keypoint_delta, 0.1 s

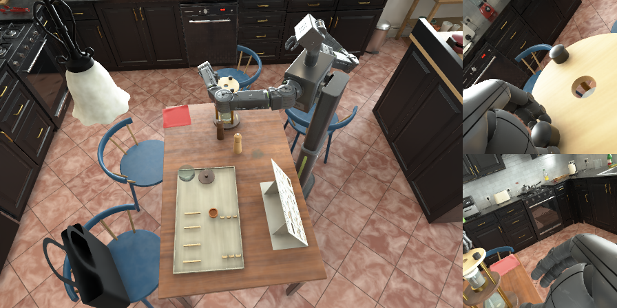R 378 1068 1620, -53 50 -68, -79 0 62, 27, tips 13 20 105, 18 59 106, 3 59 106, -11 60 102, -23 61 92. L -110 1168 1383, -1 100 -2, -31 -3 -95, 22, tips 13 -21 104, 21 -56 105, 5 -56 105, -8 -36 47, -18 -35 43. Base. Camera 1516, 0 81 58, 100 0 0

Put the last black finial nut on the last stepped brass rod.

R500500500500500499500500499t500500500r500499500l500500500 L499499497525500499480499510t500503500i500497500m500497500r500501501l501501501 B500500500
